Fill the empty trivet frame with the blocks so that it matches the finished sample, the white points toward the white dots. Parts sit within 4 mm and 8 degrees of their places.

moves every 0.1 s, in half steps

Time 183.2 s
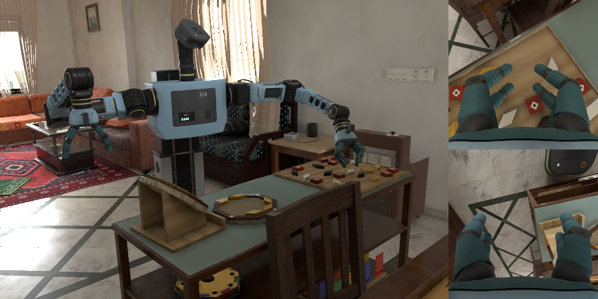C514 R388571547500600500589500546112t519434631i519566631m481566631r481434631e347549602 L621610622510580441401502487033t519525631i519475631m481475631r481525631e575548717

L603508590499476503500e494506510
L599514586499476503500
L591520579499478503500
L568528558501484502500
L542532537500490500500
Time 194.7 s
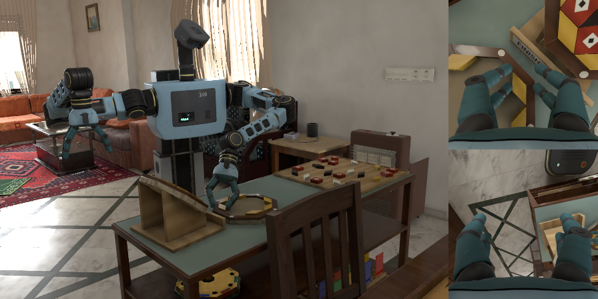C514 R388571547500600500589500546112t519434631i519566631m481566631r481434631e347549602 L490619548480579441402482509034t519525631i519475631m481474631r481525631e554557632

L504492503
L504478503m500502499
L504462505500498500500e508476503
L518452514500488500500m500501500e514470507
L536452525499474498500
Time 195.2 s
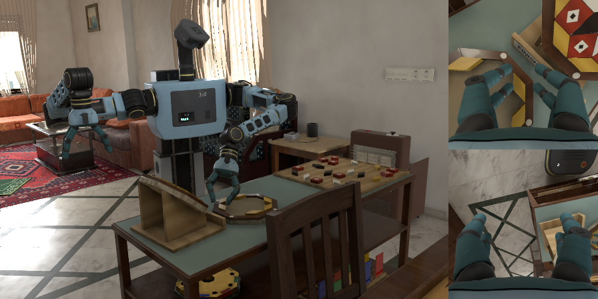C514 R388571547500600500589500546112t519434631i519566631m481566631r481434631e347549602 L491614548481579441402482507034t519525631i519475631m481475631r481525631e555553633

L562458541501464497500
L581466554500458496500
L596470563502454495500
L604474565501454493500
L609474565503454492500
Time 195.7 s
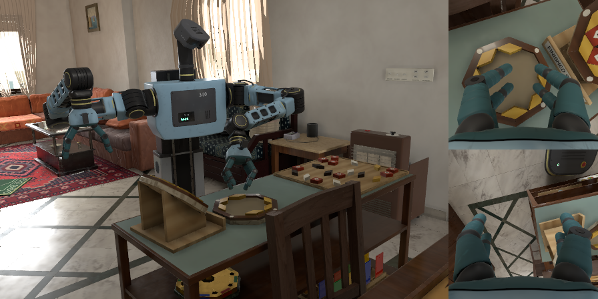C514 R388571547500600500589500546112t519434631i519566631m481566631r481434631e347549602 L508606559502579438404485478034t519525631i519475631m481475631r481525631e565549642

L610476567503454492500e541480554
L612476568504454494500e541478558
L613476570505454493500e535478559
L613474570505452493500
L612474568505452493500
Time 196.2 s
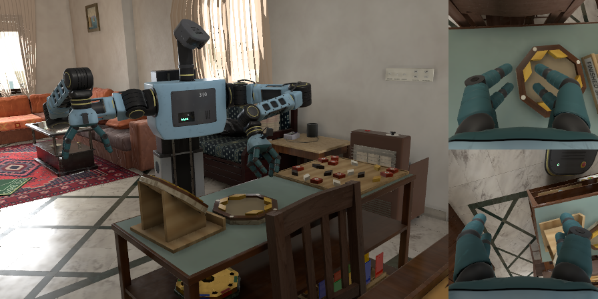C514 R388571547500600500589500546112t519434631i519566631m481566631r481434631e347549602 L533600574525579445416490447034t519525631i519475631m481475631r481525631e575545655

L612474568505452493500
L611474569505452493500
L608472568506454495500
L606472569506454495500
L603472568506454495500
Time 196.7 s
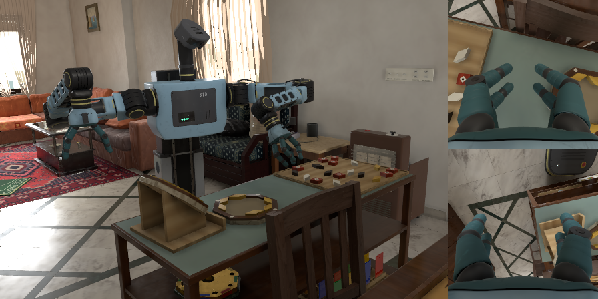C514 R388571547500600500589500546112t519434631i519566631m481566631r481434631e347549602 L557595588545580460439495421034t519525631i519475631m481475631r481525631e580543670

L598474566506454495500e508484549
L584476560507460497500e506488541
L565480549505466497500
L540486532504478498500
hold
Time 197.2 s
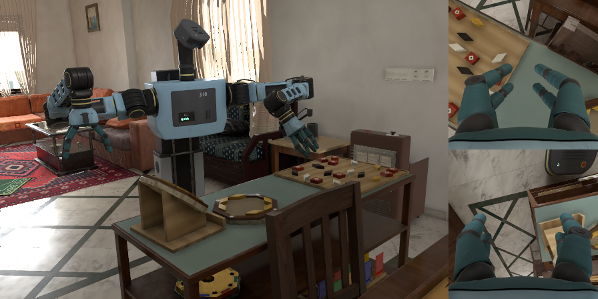C514 R388571547500600500589500546112t519434631i519566631m481566631r481434631e347549602 L573590599555580476461499408034t519525631i519475631m481475631r481525631e582541679

hold
hold
L501500502
hold
hold
B499503500
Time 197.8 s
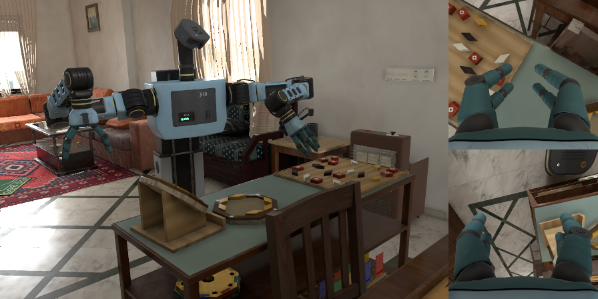C514 R388571547500600500589500546112t519434631i519566631m481566631r481434631e347549602 L575590600556580478464500407034t519525631i519475631m481475631r481525631e582541679

B497510500
B496514500
B497511500
hold
hold
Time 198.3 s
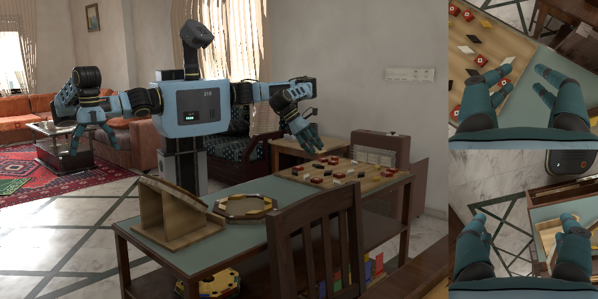C514 R393570551500600500589500546112t519434631i519566631m481566631r481434631e350549606 L579590605556580478464499407034t519525631i519475631m481475631r481525631e585541683

hold
hold
hold
hold
hold
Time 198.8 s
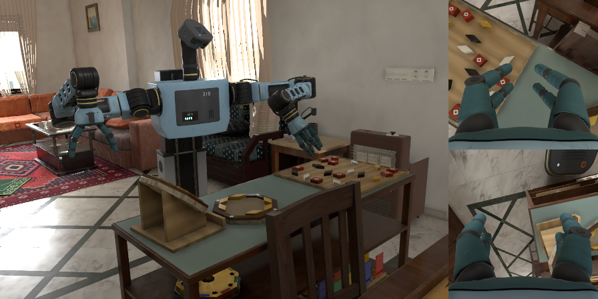C514 R392571551500600500589500546112t519434631i519566631m481566631r481434631e350549606 L578590604556580478464500407034t519525631i519475631m481475631r481525631e585541682

hold
hold
hold
hold
L502500504
L508500507500494500500
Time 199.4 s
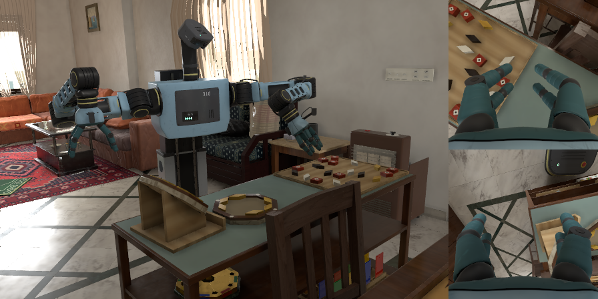C514 R392571550500600500589500546112t519434631i519566631m481566631r481434631e350549606 L578590604556580478464500407034t519525631i519475631m481475631r481525631e585541683

L517502512500488500500
L539508526500476500500
L562514541500468500500
L584520555500462500500
L597522564500458500500
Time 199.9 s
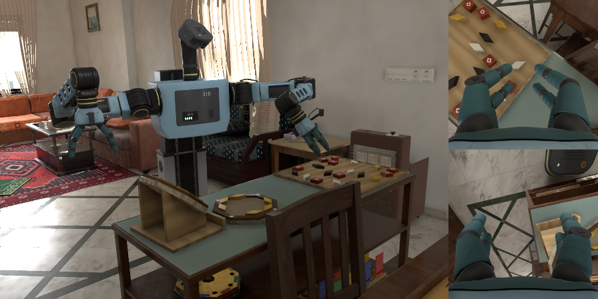C514 R391571550500600500589500546112t519434631i519566631m481566631r481434631e350549606 L588592610559580488481500402034t519525631i519475631m481475631r481525631e586543687

L606524569500456500500
L607524571500454500500
L608524573499454498500
L606524573501454497500
L606524573501454497500
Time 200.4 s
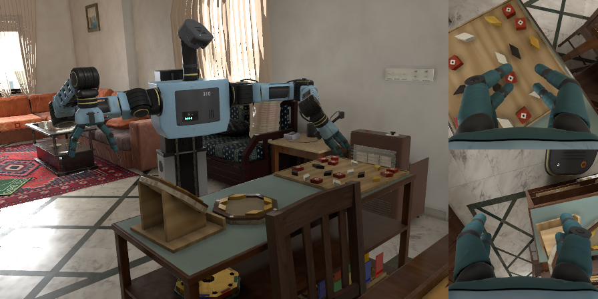C514 R392571550500600500589500546112t519434631i519566631m481566631r481434631e350549606 L612598625559580509515500401034t519525631i519475631m481475631r481525631e585545697

L606524573500454500500
L606524573500454500500
L606524573499454498500e502500499
L605524572501456497500e504498489
L605526572501456497500
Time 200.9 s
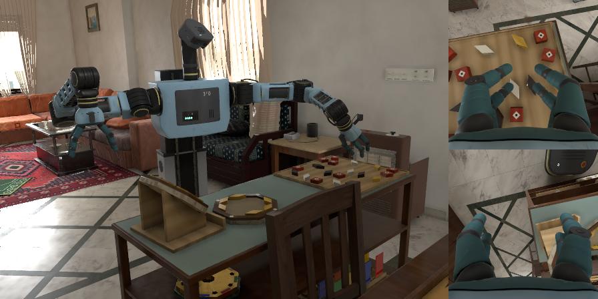C514 R392571550500600500589500546112t519434631i519566631m481566631r481434631e350549606 L633603640553580527545500411034t519525631i519475631m481475631r481525631e585546698

L604526570499456498500
L602530569499456498500
L594534562499458498500
L580538552501460497500
L555540536501470497500
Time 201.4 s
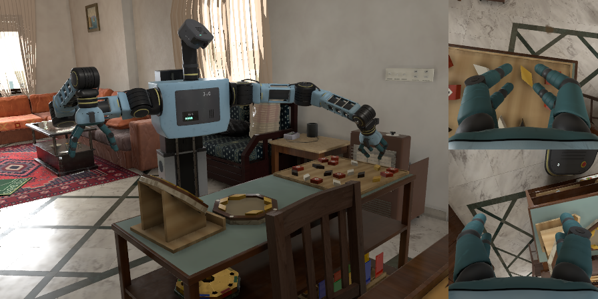C514 R392571551500600500589500546112t519434631i519566631m481566631r481434631e350549606 L656611656539580545575501433034t519525631i519475631m481475631r481525631e585549687

L529538519500480496500
L511526508
hold
hold
L498500501500500500500
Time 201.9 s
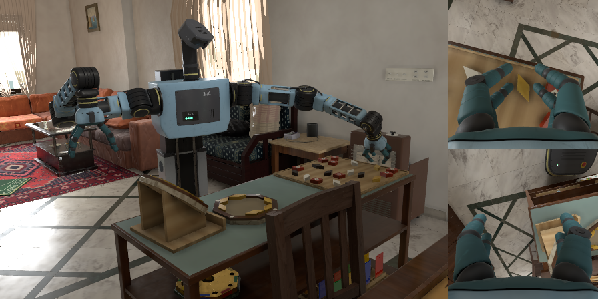C514 R392571551500600500589500546112t519434631i519566631m481566631r481434631e350549606 L660616659536580548580500440034t519525631i519475631m481475631r481525631e585552681

hold
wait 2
L498498501
hold
L497498499
L496498500
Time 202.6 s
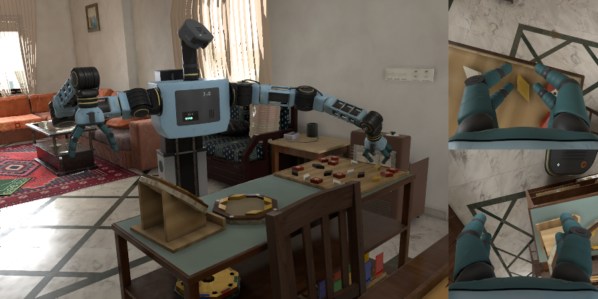C514 R392571551500600500589500546112t519434631i519566631m481566631r481434631e350549606 L660616658536580549580500440034t519525631i519475631m481475631r481525631e585552681

L496498500
hold
hold
L501514502
L501528502498502501500
L501532502
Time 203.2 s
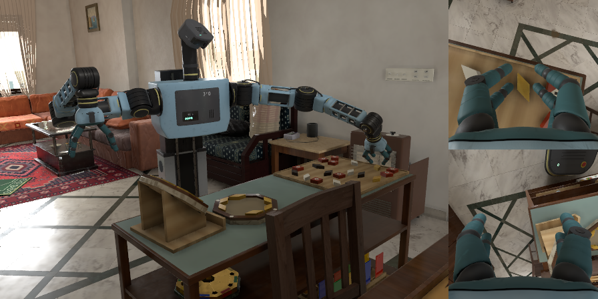C514 R392571551500600500589500546112t519434631i519566631m481566631r481434631e350549606 L660619658536580548580500440034t519525631i519475631m481475631r481525631e584553680

L499526503
L498516501
hold
hold
hold
Lt500495500i500505500m500506500r500495500
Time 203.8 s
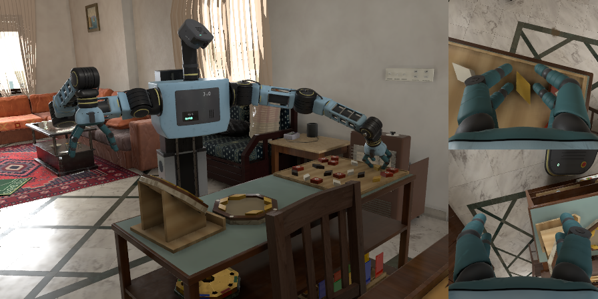C514 R392571551500600500589500546112t519434631i519566631m481566631r481434631e350549606 L660622658536580548580500440034t519525631i519475631m481475631r481525631e584555679

L499496503501500497500
Lt500495500m500506500r500494500
Lt500497499i500504499m500505498r500495498
Lt500487495i500519493m500520492r500480492
Lt500479491i500531485m500531484r500469484
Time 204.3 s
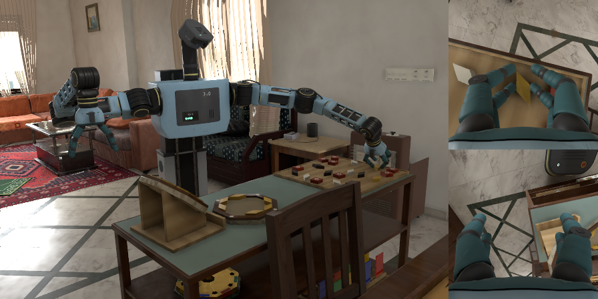C514 R392571551500600500589500546112t519434631i519566631m481566631r481434631e350549606 L660622658537580548580499440022t519519630i519481631m481481631r481519631e584555679

L498492501t500480491i500530484m500533482r500467483
L498482501t500509504i500488505m500499501r500500501
L498468501
L499460503t500511504i500485506
L499468503t500505502
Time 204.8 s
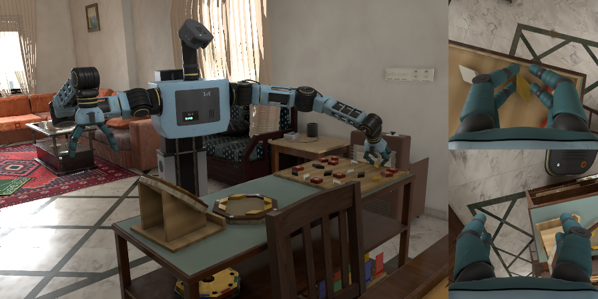C514 R392571550500600500589500546112t519434631i519566631m481566631r481434631e350549606 L660619658537580548580499440013t519516630i519487629m481481631r481520631e585553681

L499482503t500501501i500497501
Lr500498500
hold
hold
L488490494500504500500r500497500
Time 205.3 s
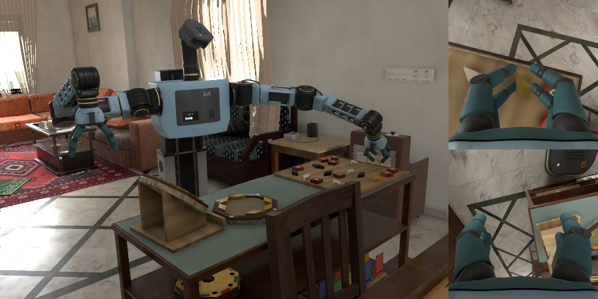C514 R392571550500600500589500546112t519434631i519566631m481566631r481434631e350549606 L660616658537580548580499440020t519518631i519482631m481481632r481520632e585552682

L475480485499510503500m500502499r500497499
L450476470501520502500
L426478456502530504500
L406482443502538504500m500503499
L394486435502542504500r500497499
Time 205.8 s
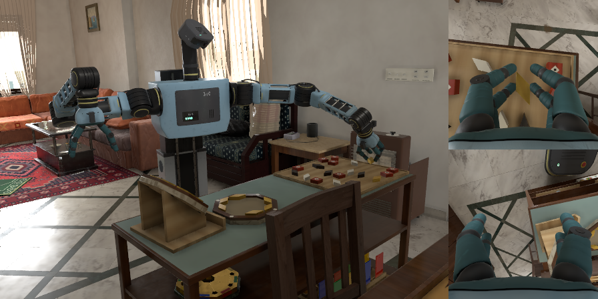C514 R392571551500600500589500546112t519434631i519566631m481566631r481434631e350549606 L649612651544580542568501427020t519518631i519482631m481480631r481519631e586549691

L388490432504542503500
L385492431504542505500m500504499e501492506
L385494431504542505500e501490497
L386494433504542505500
L386496433504542503500m500504499
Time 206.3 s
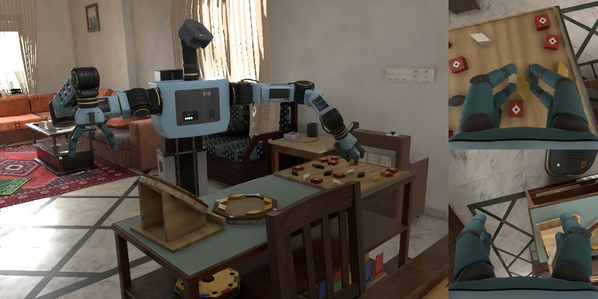C514 R392571550500600500589500546112t519434631i519566631m481566631r481434631e350549606 L625610635554579528541504409020t519518631i519482631m481481631r481519631e585547694

L386496433504542503500
L386498433504542505500m500505499
L386498433506542504500
L386498433505542502500
L384498434505542502500r500496498e496494436
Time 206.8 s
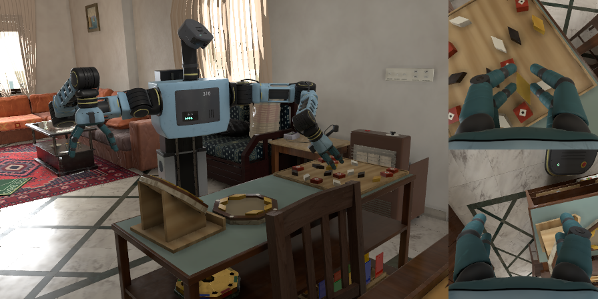C514 R392571550500600500589500546112t519434631i519566631m481566631r481434631e350549606 L600609620560579513511508401020t519518631i519482631m481481631r481519631e585548685

L384498434503542501500
L384498434503542501500
L386498433504542500500
L387498434504542500500r500495499
L387498434504542500500m500505499
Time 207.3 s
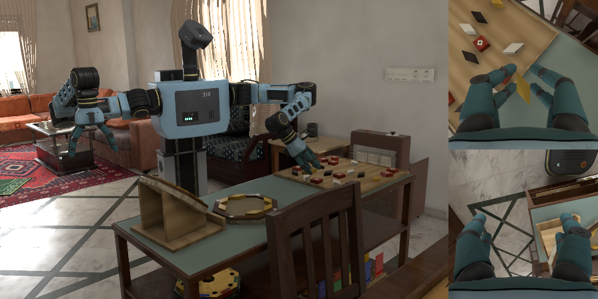C514 R392571550500600500589500546112t519434631i519566631m481566631r481434631e350549605 L575608604561579496479511403020t519518631i519482631m481481631r481519631e582547669

L385498435504542500500
L385498435504542500500
L388500436503540501500
L388500436503540501500m500505498
L388500436502540499500r500494499
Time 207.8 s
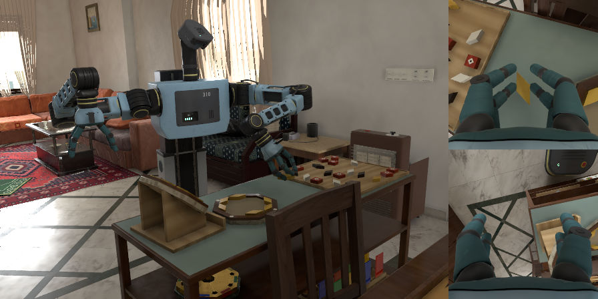C514 R391571550500600500589500546112t519434631i519566631m481566631r481434631e350549605 L550608589558579480451515414020t519518631i519482631m481482631r481519631e573548650

L387502434504542498500
L389506435504540498500
L395512437502538499500
L404518444501534497500
L432528459500526500500
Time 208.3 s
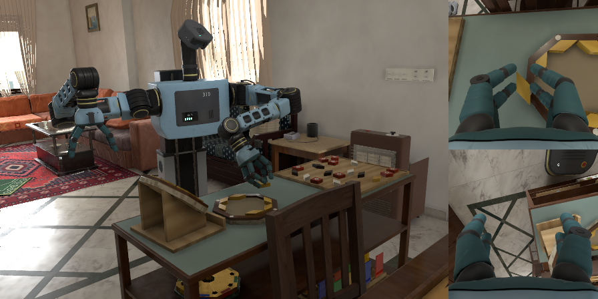C514 R391571550500600500589500546112t519434631i519566631m481566631r481434631e350549605 L526610574552579467429518432020t519518631i519482631m481481631r481519631e559550635

L460532477500516500500r500494498
L484526490498508501500
Lm500506498
hold
hold
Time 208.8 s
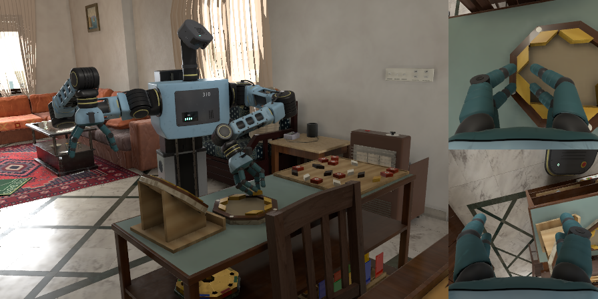C514 R392571550500600500589500546112t519434631i519566631m481566631r481434631e350549605 L520615571550579463424519437020t519518631i519482631m481481631r481518631e555552633

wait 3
L502500504
Lr500494498
L504500503
L504498503
L502498504
Lm500507499
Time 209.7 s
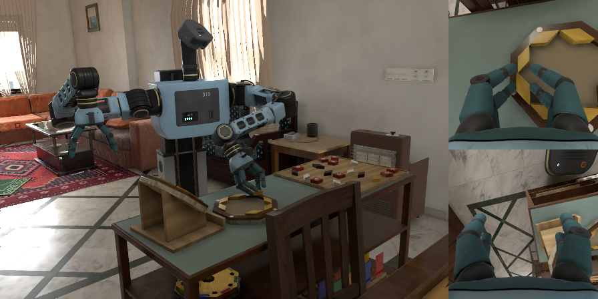C514 R391571550500600500589500546112t519434631i519566631m481566631r481434631e350549605 L521615571550579463424518437020t519518631i519482631m481481631r481518631e555552633

hold
L499502503
L498506501m500507498
L500512500
L501516502
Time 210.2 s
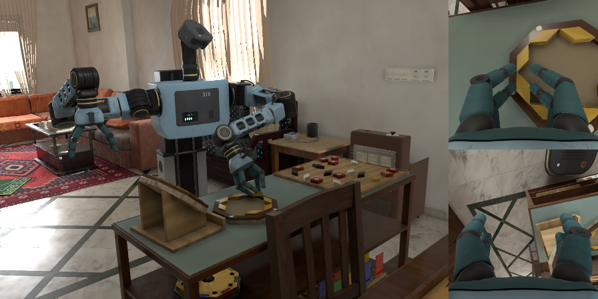C514 R391571550500600500589500546112t519434631i519566631m481566631r481434631e350549605 L520616571550578463424519437020t519518631i519482631m481482632r481519631e555552633

L502518504m500507497
L500514504r500493497
L500510504
L500506504
hold
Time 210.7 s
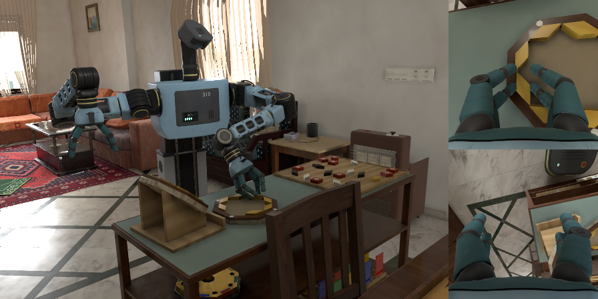C514 R391571550500600500589500546112t519434631i519566631m481566631r481434631e350549605 L520619571550578463424518437020t519518631i519482631m481482631r481519631e554554633

Lr500493498
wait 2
Lt500507500i500493500m500499499r500500499
L502500504m500498499r500501499
Lm500497499r500502499
Lm500496500r500503500
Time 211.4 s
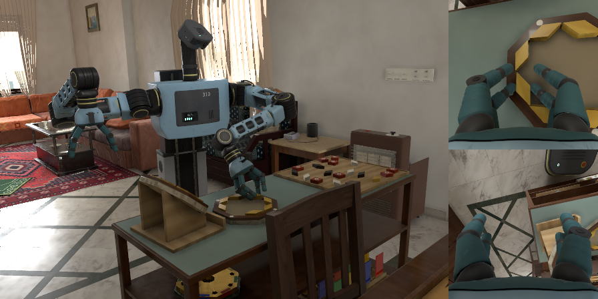C514 R391571550500600500589500546112t519434631i519566631m481566631r481434631e350549605 L520619571550579463424519438031t519524631i519477631m481480630r481520630e554554633

Lm500496500r500504500
Lm500496501r500504501
Lr500504501
L502498504
L504498505r500504501
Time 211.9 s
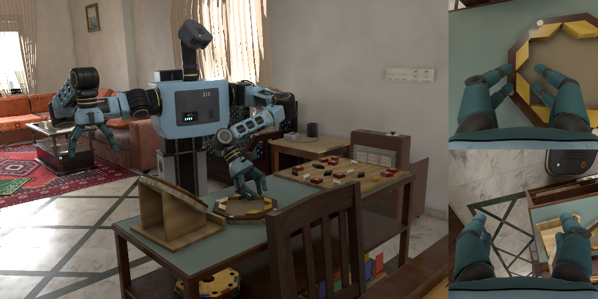C514 R391571550500600500589500546112t519434631i519566631m481566631r481434631e350549605 L521619572550579463424518437034t519525631i519475631m481475631r481523630e555554633

L506498508
L509498509r500503501
L510498511
L509498509
hold
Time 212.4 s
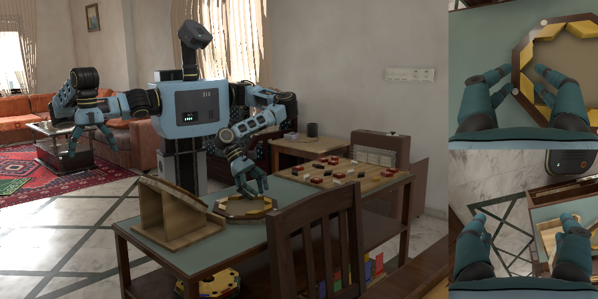C514 R391571550500600500589500546112t519434631i519566631m481566631r481434631e350549605 L522619573549579463424518437034t519525631i519475631m481475631r481527631e556553634

L504498503r500499500
L501496502
L500486500r500498500
L498468501
L517456507498496501500
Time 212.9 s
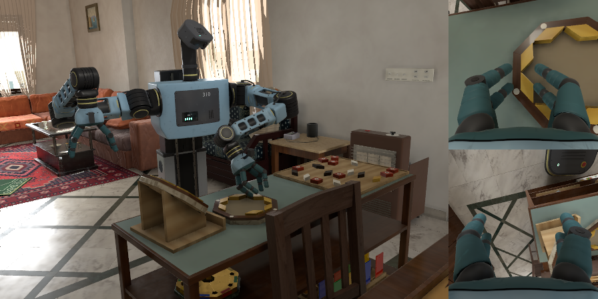C514 R391571550500600500589500546112t519434631i519566631m481566631r481434631e350549605 L522617573550579463424518438034t519525631i519475631m481475631r481526632e557552634

L552454520498484501500e534472524
L588464531497474504500e550476540
L614476539497466504500e562480555
L625486544497464504500
L629492547496462502500
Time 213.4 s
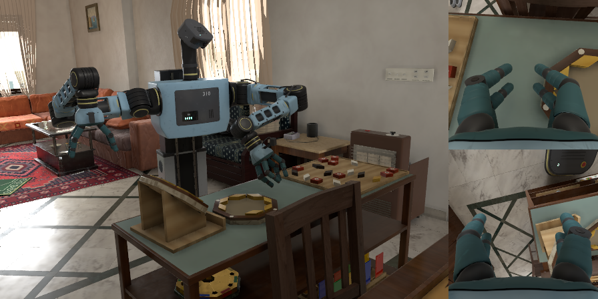C514 R392571550500600500589500546112t519434631i519566631m481566631r481434631e350549606 L543609580554579472438515423034t519525631i519475631m481475631r481525632e568548643

L630494549496462502500
L631498551495462503500
L631498551495464503500
L631498551495464503500
L631498551496464500500
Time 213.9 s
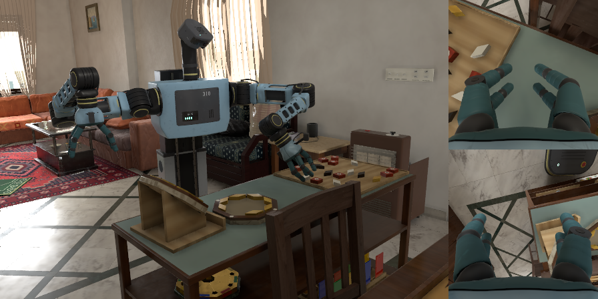C514 R391571550500600500589500546112t519434631i519566631m481566631r481434631e350549606 L569609589558580483459511409034t519525631i519475631m481475631r481525632e579547660

L631498551496462500500
L629500552496464500500
L629500552494464501500
L630498553494464501500
L630498553493464499500e510494540
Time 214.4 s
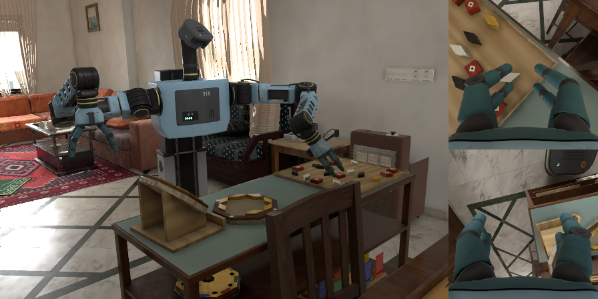C514 R392571550500600500589500546112t519434631i519566631m481566631r481434631e350549606 L601609602560580498489506401034t519525631i519475631m481475631r481525632e584547675

L629500552495464498500
L627500552495466498500
L627502552495466498500
L629504552495466498500
L626508551495466498500
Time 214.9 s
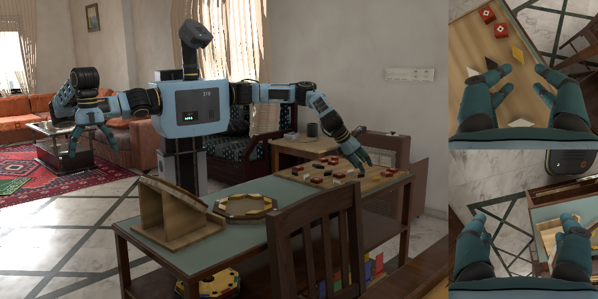C514 R392571550500600500589500546112t519434631i519566631m481566631r481434631e350549606 L629610613559580511515503401034t519525631i519475631m481475631r481525632e585547680

L620514547495468498500
L598522538495474498500
L566534526496482497500
L533532513498490496500
L512520506
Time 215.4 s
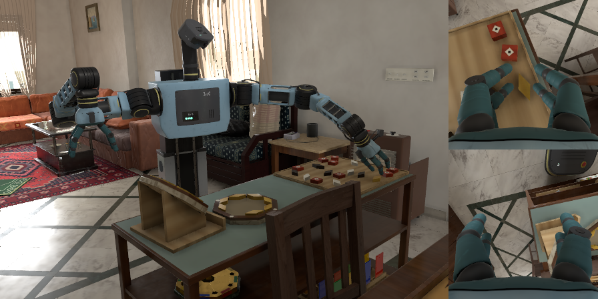C514 R392571550500600500589500546112t519434631i519566631m481566631r481434631e350549606 L646616619557580519531500405034t519525631i519475631m481475631r481525632e584550677

hold
L498502501
hold
hold
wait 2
L496498500
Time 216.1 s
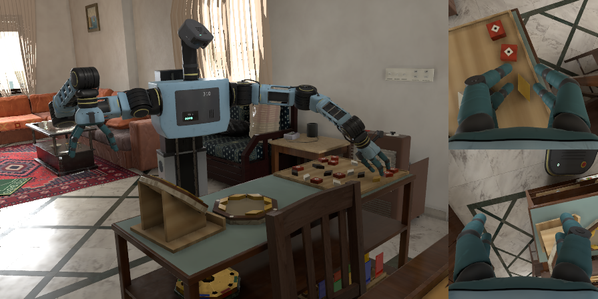C514 R392571550500600500589500546112t519434631i519566631m481566631r481434631e350549606 L646616619558580519531500405034t519525631i519475631m481475631r481525632e584551676

hold
hold
hold
L500502504
L501508506
L501518506
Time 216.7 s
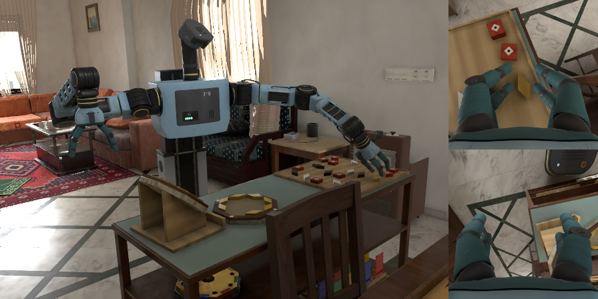C514 R392571550500600500589500546112t519434631i519566631m481566631r481434631e350549606 L646617619558580519531500405034t519525631i519475631m481475631r481525632e584551677

L500526504
L499526503
L498524501
hold
L499506503
